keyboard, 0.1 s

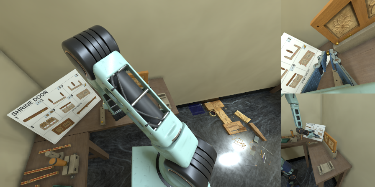R -235 643 464, -45 51 73, 86 46 21, 12. Base. Camera 794, 0 80 60, 100 0 0

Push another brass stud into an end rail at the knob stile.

> d1 r11 w6 i3 e1 x12
